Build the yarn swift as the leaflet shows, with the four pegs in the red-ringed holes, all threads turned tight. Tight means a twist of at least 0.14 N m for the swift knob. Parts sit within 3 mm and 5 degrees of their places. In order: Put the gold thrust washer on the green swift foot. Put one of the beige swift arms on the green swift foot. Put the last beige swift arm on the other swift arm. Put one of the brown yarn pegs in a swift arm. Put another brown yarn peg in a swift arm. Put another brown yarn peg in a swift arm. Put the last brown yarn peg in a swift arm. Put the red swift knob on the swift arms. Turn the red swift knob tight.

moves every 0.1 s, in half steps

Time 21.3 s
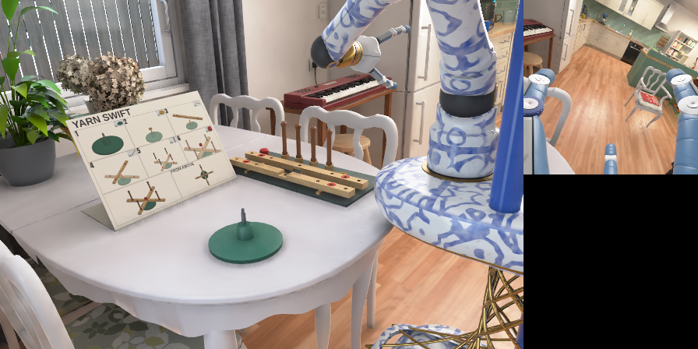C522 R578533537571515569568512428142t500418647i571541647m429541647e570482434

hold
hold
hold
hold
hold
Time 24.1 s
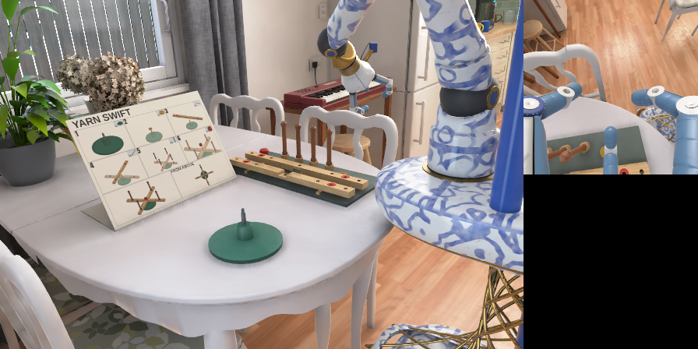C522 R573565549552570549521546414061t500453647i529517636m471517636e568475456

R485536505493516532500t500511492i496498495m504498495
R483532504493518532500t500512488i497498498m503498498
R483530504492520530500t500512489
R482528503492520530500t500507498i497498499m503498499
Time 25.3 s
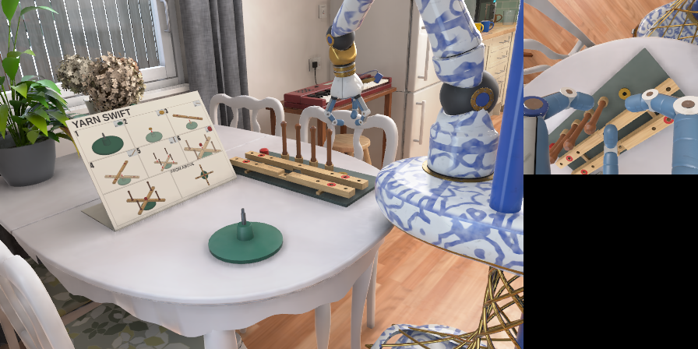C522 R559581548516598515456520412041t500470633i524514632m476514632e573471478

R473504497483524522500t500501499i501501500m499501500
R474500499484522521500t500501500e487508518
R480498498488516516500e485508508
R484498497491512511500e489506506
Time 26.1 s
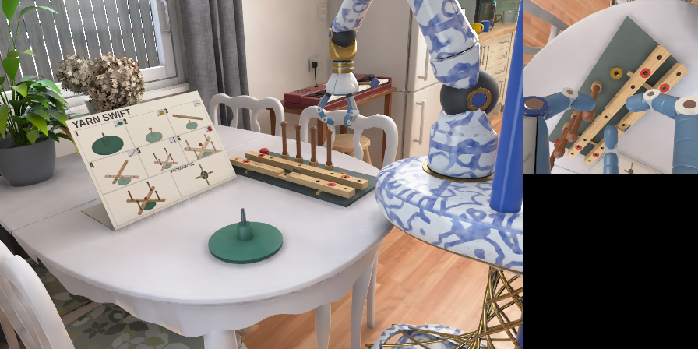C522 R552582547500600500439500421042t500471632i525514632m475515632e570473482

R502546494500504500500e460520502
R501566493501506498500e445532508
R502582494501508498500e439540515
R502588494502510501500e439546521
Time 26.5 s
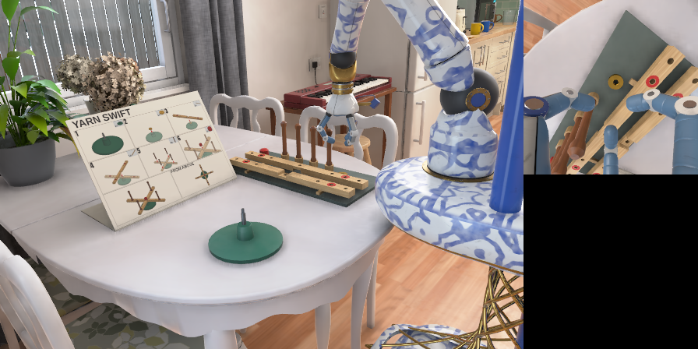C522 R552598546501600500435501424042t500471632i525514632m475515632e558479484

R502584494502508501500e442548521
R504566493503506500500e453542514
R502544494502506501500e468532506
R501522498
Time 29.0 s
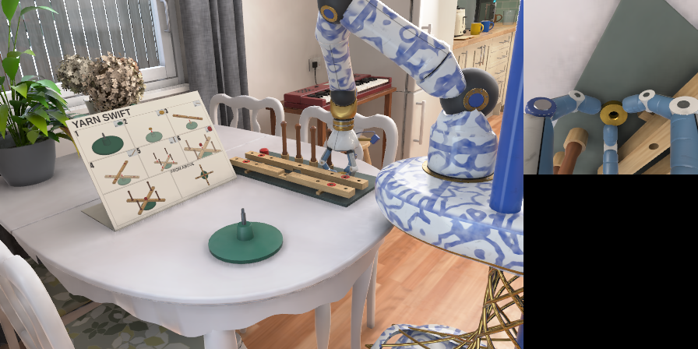C522 R553621544500600502434501425031t500479632i521512632m479512632e541498490

Rt500503500
Rt500503500
Rt500503500
Rt500503500
Rt500498500
Rt500499499i497498499m503498499
Rt500501498i495497498m505497498
hold
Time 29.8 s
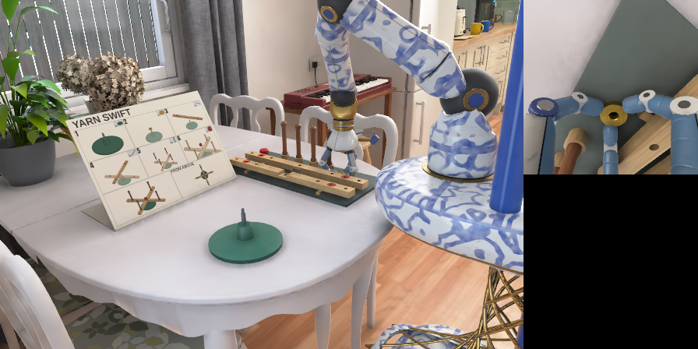C522 R553621544501600502434502425028t500482632i521512632m479512632e540498490

R500498500
R500490500
R500482500
R500476500
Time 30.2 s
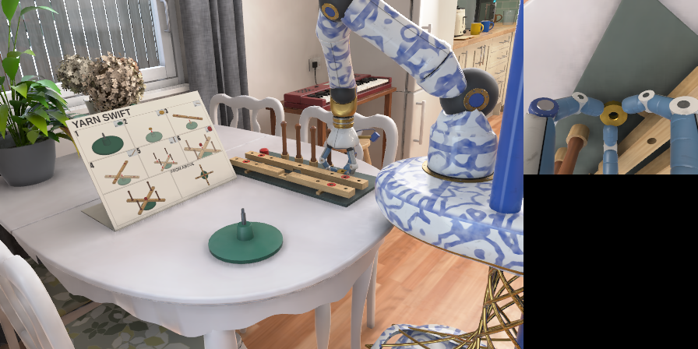C522 R553618544501600502434502425028t500482631i521511632m480511632e541497489

R496470499502500501500
R477464490508500507500
R453462480514500512500
R433462465518500519500
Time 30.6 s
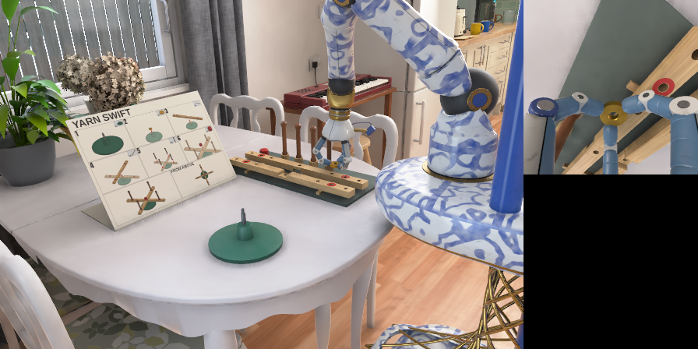C522 R545610541494599509434503425028t500482631i521511632m480511632e545490481

R420466451519500524500
R420468440514500526500
R422470434509500524500
R423474430501500517500
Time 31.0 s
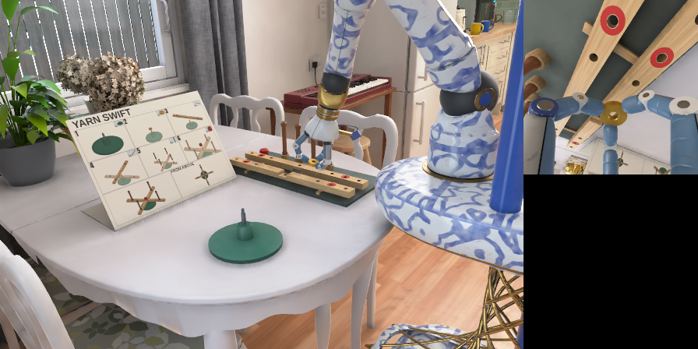C522 R527604528476595518434498425028t500482631i521511632m480511632e556480469

R425476428495500512500e524484460
R427476425492498509500
R429476424492498506500
R431478421492500506500
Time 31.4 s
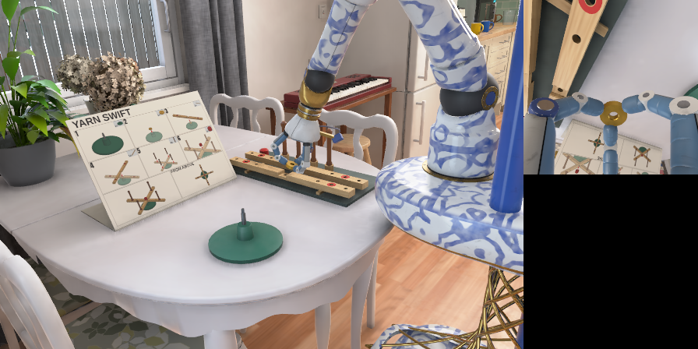C522 R513599513471595514435491425028t500482631i521511632m480511632e560479459

R434480418490500505500
R435482416490498505500
R437486415490498505500
R439488415490500502500
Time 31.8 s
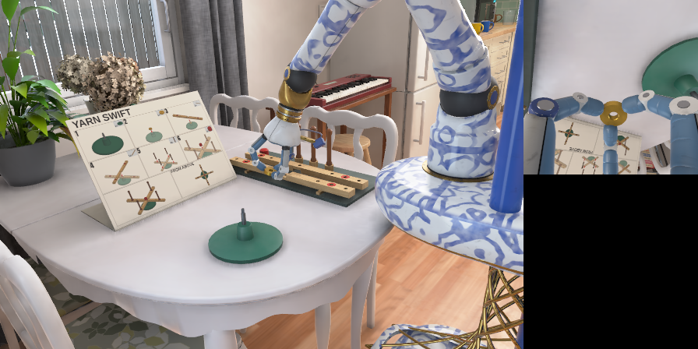C522 R498595494468594508435484425028t500482631i521511632m480511632e561481448

R442490412490500494500t500501500
R443492407490498484500
R447496406491500476500
R458502412494500471500
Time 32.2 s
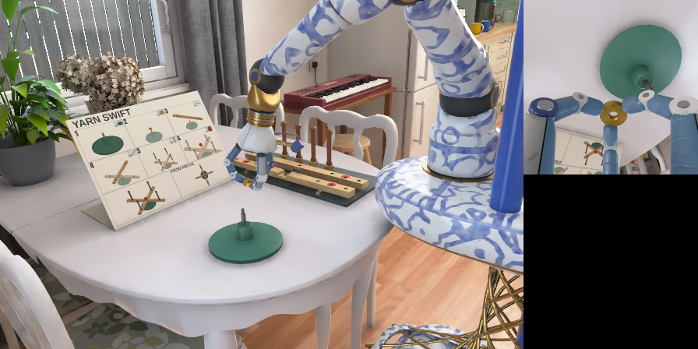C522 R486594474479598502433487427028t500482632i521511632m480511632e558490435

R469508420497500468500
R482512439497500473500
R492512458499500480500
R499506480
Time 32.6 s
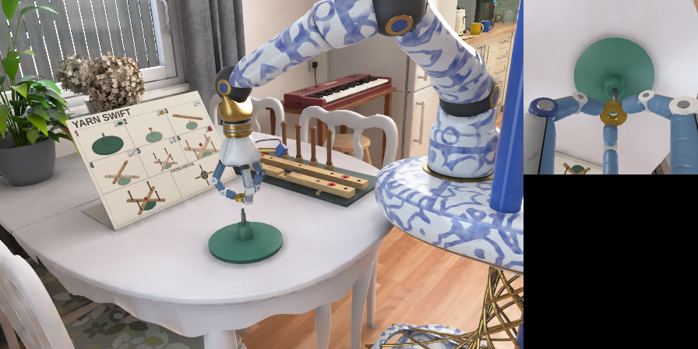C522 R482596459499600501432500427028t500482632i521511632m480511632e551501428

Rt500502499
hold
hold
R499514502501500498500
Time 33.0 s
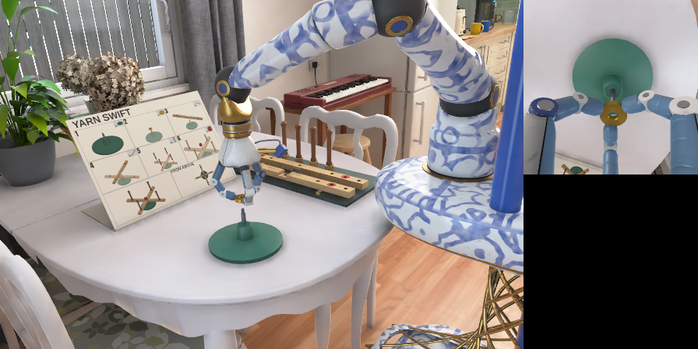C522 R482597459500600501432501427028t500482632i521511632m480511632e551501428

R499528502
R497530500501500498500
R500522500
R500518500
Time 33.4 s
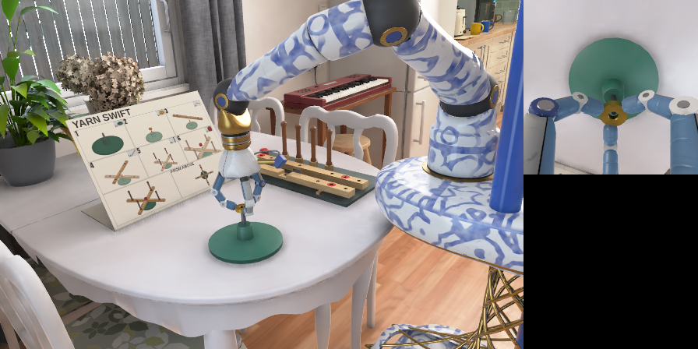C522 R482603459501600502432502427028t500482632i521511632m480511632e549505427

R500518500
R500522500
R502526501
R502528501
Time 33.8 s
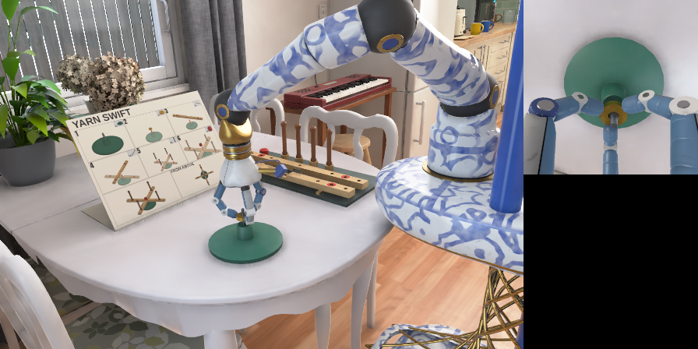C522 R482607459502600502432502427028t500482632i521511632m480511632e547507427

R500526500
R500516500
hold
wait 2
Rt500497500i502501499m498501499
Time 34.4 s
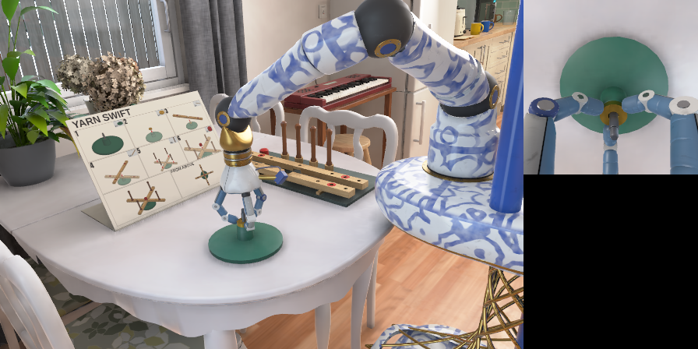C522 R482611459501600502432502427028t500482632i521511632m480511632e546509427

Ri502501500m498501500
Rt500497501i503502502m497502502
Rt500497501i503502501m497502501
Rt500496501i503502501m497502501
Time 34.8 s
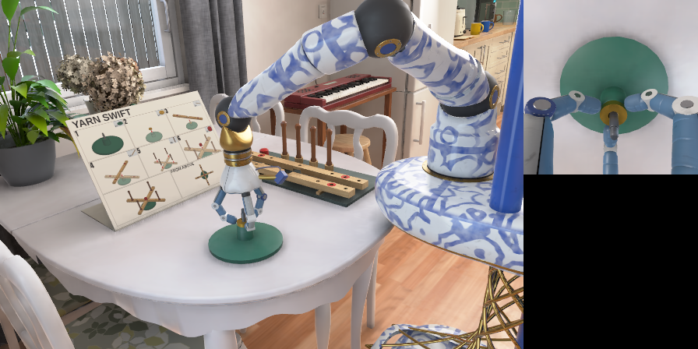C522 R482611459501600502432502427036t500478633i524513633m476513633e546509427

Ri503502502m497502502
Ri503502501m497502501
Ri503502501m497502501
Ri503502501m497502501
Rt500500499i503502501m497502501
Ri503502501m497502501
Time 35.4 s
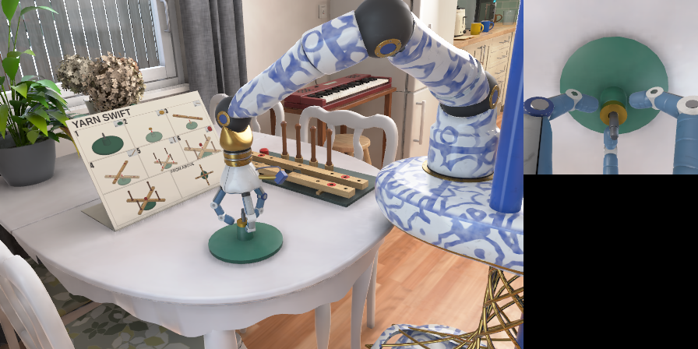C522 R482611459501600502432502427045t500475633i529516635m472516635e546509427

Ri503502501m497502501
R502496501t500500502i507504504m493504504
R502478501
R500458500500502500500i506504503m494504503
R502444501500504500500t500499501i505503503m494503503
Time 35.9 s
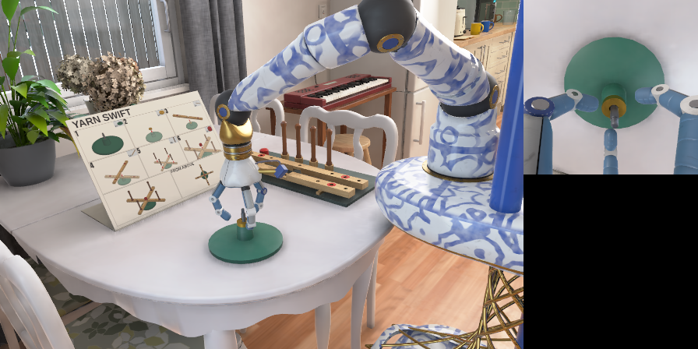C522 R482606459501600502431502427056t500475634i536521639m464521639e548506427

R507440504500508503500t500499502i505503503m495503503
R517458507498518509500t500498503i504503503m495503503
R526478513498528511500t500497505i504503503m495503503
R528488517497534513500t500495506i505503503m495503503
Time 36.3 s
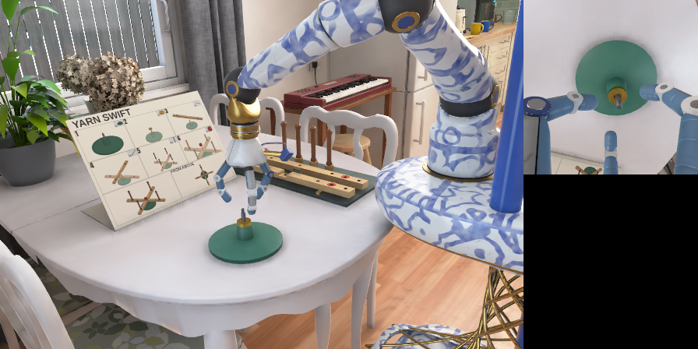C522 R485597461495600501422497437067t500473638i542525642m458524643e554499427

R528490517497534513500t500494506i505503502m495503502
R527492521497534513500t500493506i505503502m495503502
R527494524497534513500t500493505i505503502m495503502
R526496525494534513500i505503502m495503502
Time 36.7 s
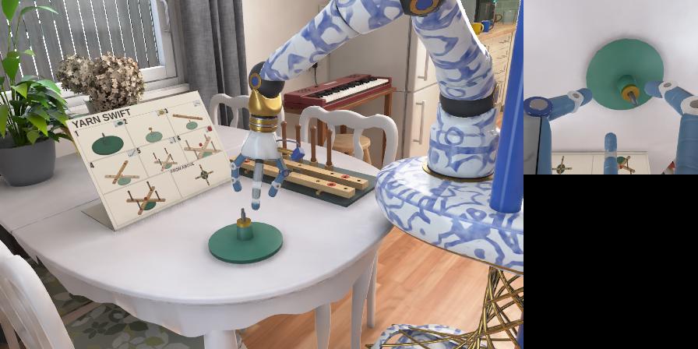C522 R490595464486599500411487456081t500466645i548528645m452528645e560493427

R526496525494536513500t500498501i505503501m495503501
R523496525494534510500i506503501m494503501
R522496527495534509500i506503501m494503501
R522498530493536508500i506503501m495503501
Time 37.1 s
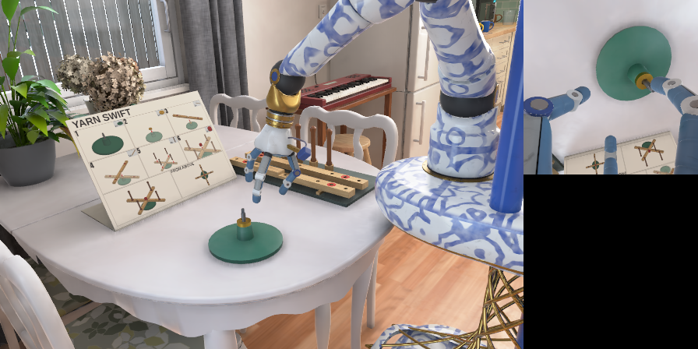C522 R496594471476597500404476486095t500462647i556532647m444532647e565489429

R522498527492536509500i506503500m495503500
R520500528493534508500i506503500m494504500
R520500531492534506500i506503500m494504500
R519500533492536506500i505503500m495503500
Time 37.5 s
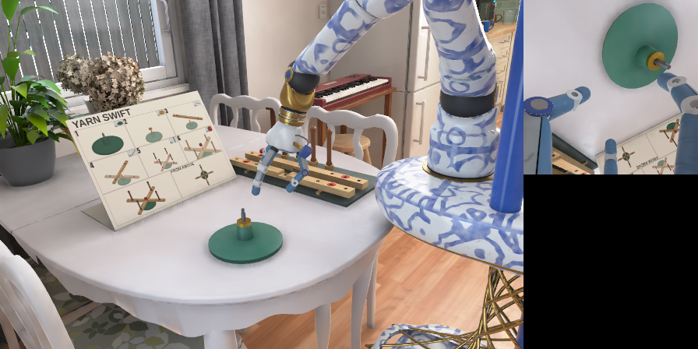C522 R500594477470595501405470514106t500463647i563536647m437537647e566486431

R519500533493536505500i505503500m495503500
R518502531493536502500
R516502530492536501500
R516502533492536501500
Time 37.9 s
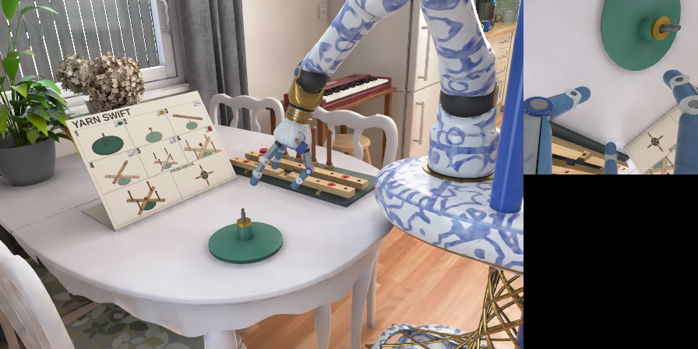C522 R504594484468595504413469538114t500463647i568539647m432539647e565486432

R516502533492536501500
R515504532492536501500
R513504533493536502500m500500499
R514504536493536502500t500501499
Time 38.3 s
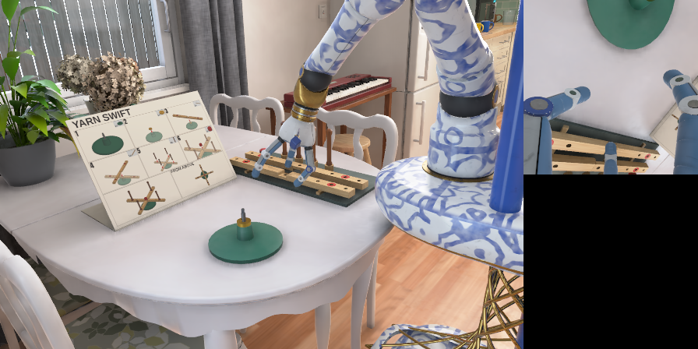C522 R507595492469595506429472565114t500463647i568539647m432539647e563487434

R512504535492536501500
R513504533492536501500
R513504533493536502500
R511506533493536502500
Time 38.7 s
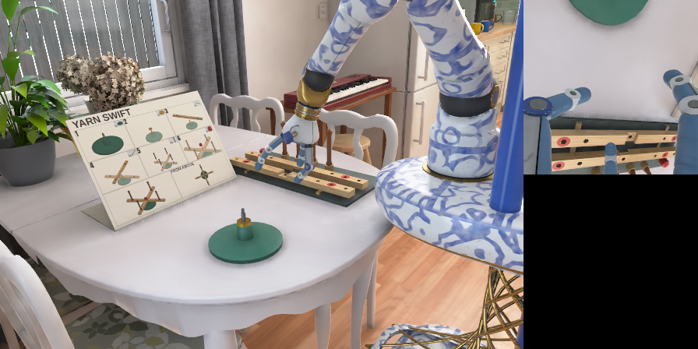C522 R510596500470595509450477583113t500464646i568539647m432539646e559488436

R509506535492536501500
R509506535492536501500
R509506535492536501500
R508506534491534498500
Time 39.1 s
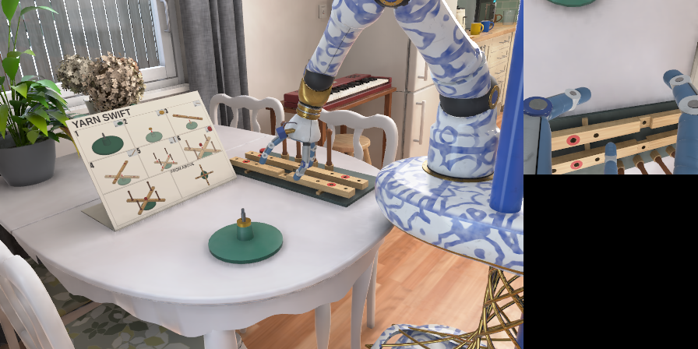C522 R512598507472595510475483595113t500464646i568539647m432539646e554491439

R506506535493536496500
R506508535493536496500
R506508535493536496500
R505508534491536495500
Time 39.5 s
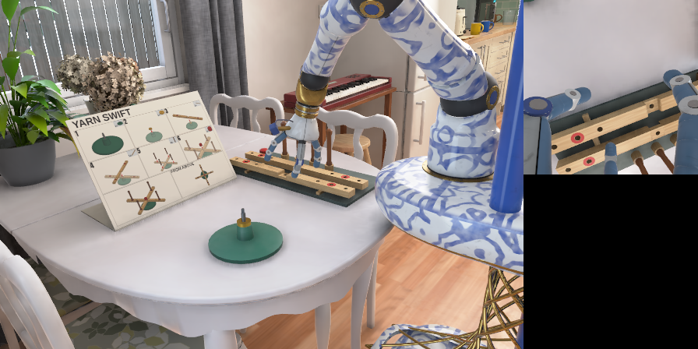C522 R514599515478597511502489599113t500464646i568539647m432539646e547495442

R504506535491536495500
R501508535491534495500
R501510535490534494500
R499510534491534492500
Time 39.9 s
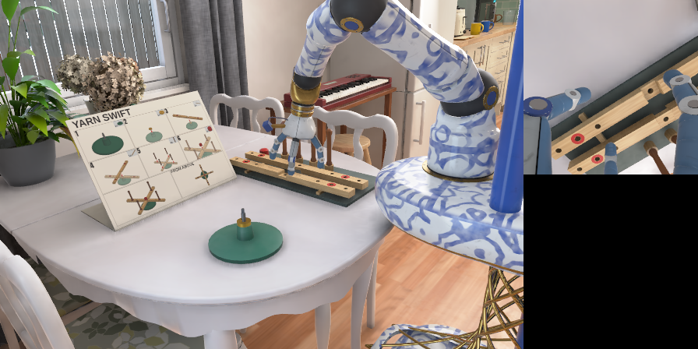C522 R514601523485598509528496596113t500464646i568539647m432539646e540501448

R499508534492536491500
R498510533492536491500
R495512533491534492500
R492512530492532491500
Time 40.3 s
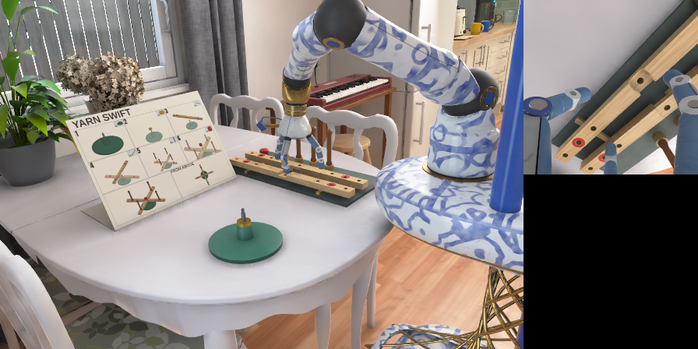C522 R514604530494600505553499585113t500464646i568539647m432539646e534508454

R490510529494532492500
R493508523495526493500
R495506517497516495500
R496502507498508499500
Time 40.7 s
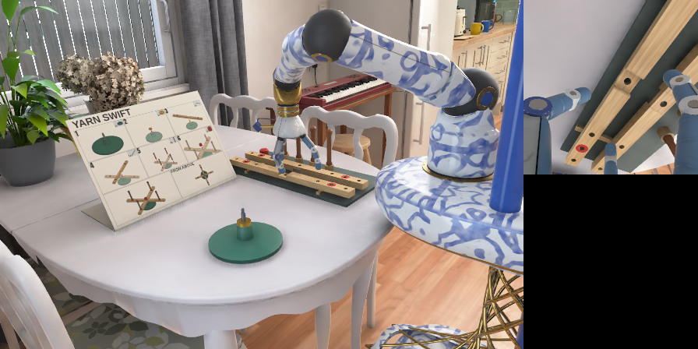C522 R513606535501600501568498573113t500464646i568539647m432539646e529514460

hold
R500498500500500500500
R500500500
R500502500
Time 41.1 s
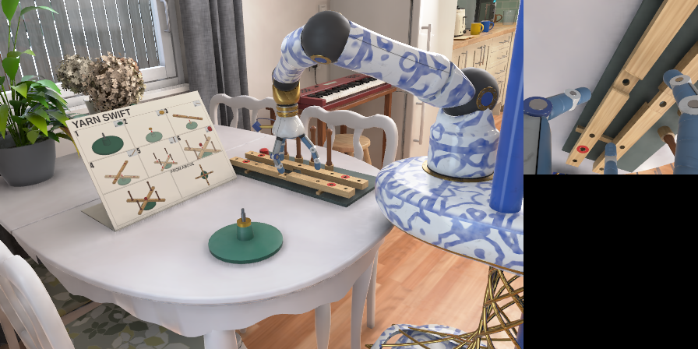C522 R512606535501600501569499572113t500464646i568539647m432539646e529514460

R498514499499498502500
R498526499497498503500
R498530499497498503500
R500528500
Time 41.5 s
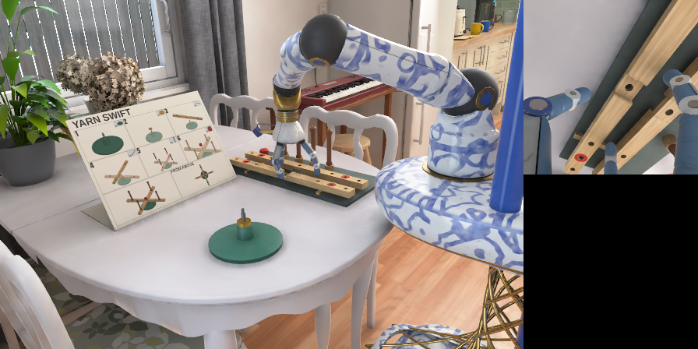C522 R512611535499600500568501573113t500464646i568539647m432539646e528516462

R502528501
R502524501
R500514500
hold
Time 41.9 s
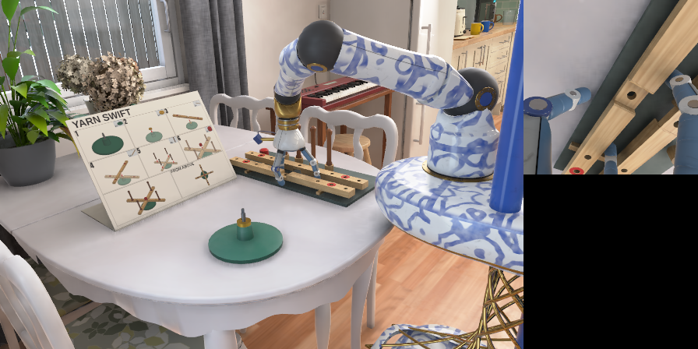C522 R512615535499600499568501573113t500464646i568539647m432539646e527518463

hold
hold
Rt500511503i497499500m506497501
Rt500508504
Rt500510503i497498500m506497501
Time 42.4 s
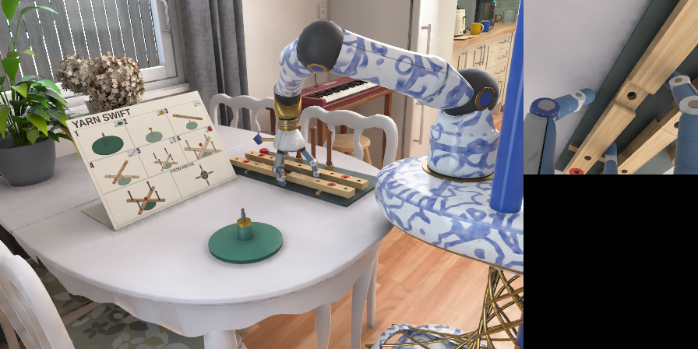C522 R512616535499600500568501573107t500469648i567538647m435538647e527518463

Rt500515499i496498500m505497500
Rt500518497i496498500m505497500
Rt500518495i496498500m505497500
Rt500514495i496497499m505497499
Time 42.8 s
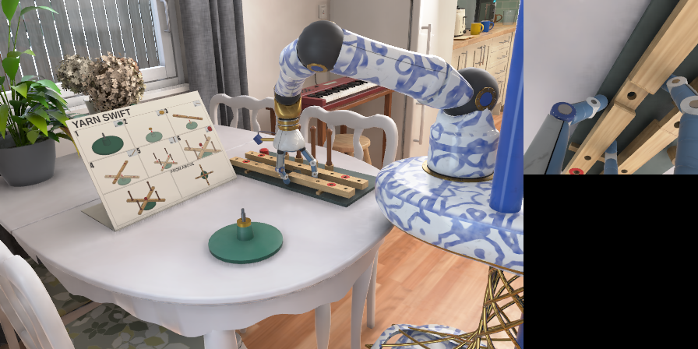C522 R512616535499600500568501573084t500489647i561536648m442534647e527518463

Ri496497499m504496499
Rt500512495i496497499m504495499
Ri494495500m505493500
Ri492492500m507491500
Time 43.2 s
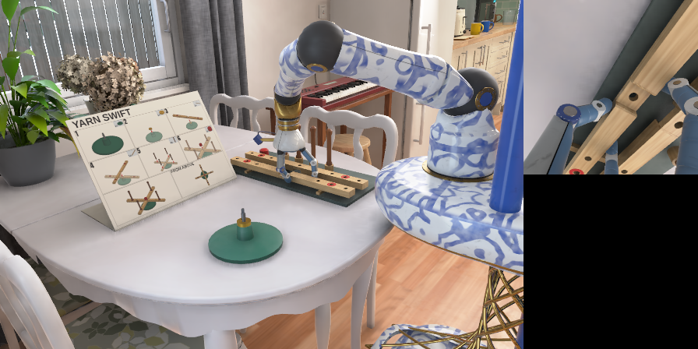C522 R512616535499600500568501574078t500494646i559536646m443535646e527518463

Ri491488501m508488501
Ri489485501m509486501
Ri489482501m509485502
R500488500
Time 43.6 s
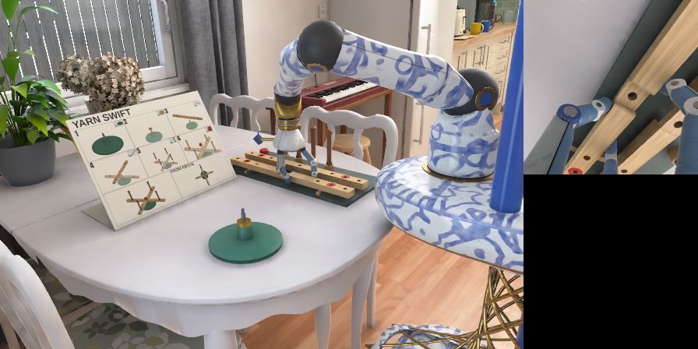C522 R512616535499600500568501573075t500492647i556534646m445532646e527518463

R500470500
R505452494
R513436485
R525426469
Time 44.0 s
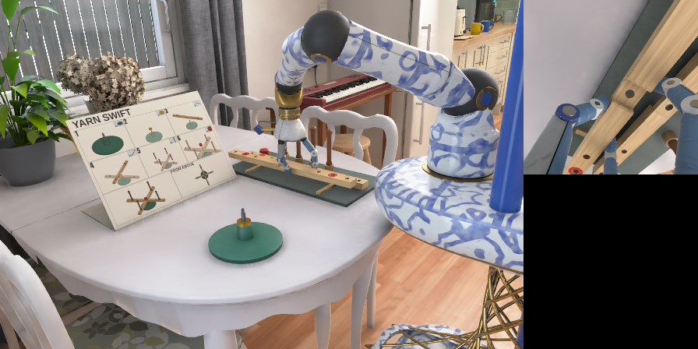C522 R513608534499600500568501574074t500490648i554530647m446531647e530513460

R532422451
R530428436498496499500
R517438430498486499500
R504450432497476497500
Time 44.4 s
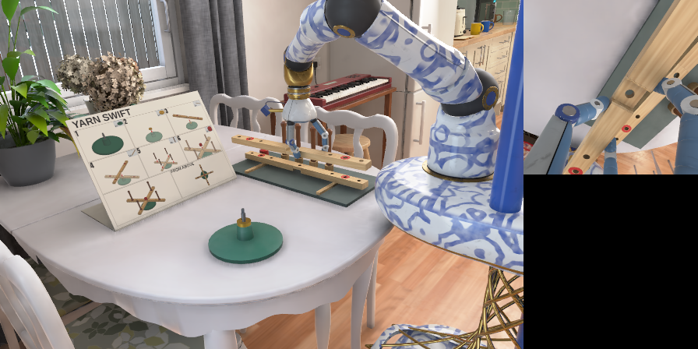C522 R519592522498600500566501575074t500490648i554530647m446531647e541501447

R496464441497468497500
R489476445498464496500
R485482447500462497500e526490467
R478484446498462499500e525492471
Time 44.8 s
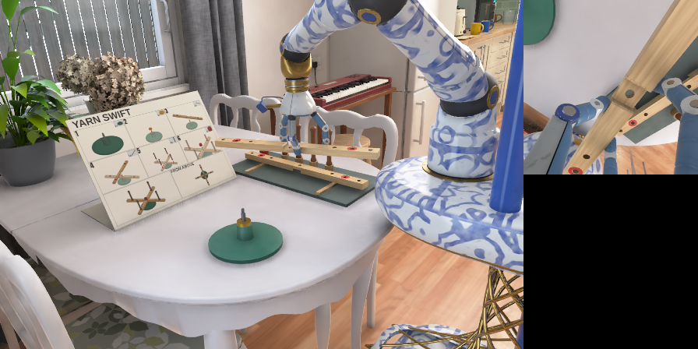C522 R517584508501600499542501591074t500490648i554530647m446531647e548496438

R477488448497464500500e523492477
R476492449496464499500e520492483
R473496449497462500500
R469500451497462500500
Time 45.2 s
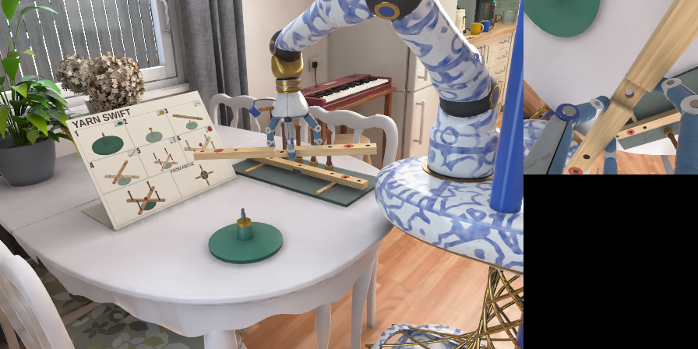C522 R512583496502600497515502599074t500490648i554530647m446531647e553495433

R469500451497464500500
R467502452497464500500
R467504452497462500500
R467508455497464500500
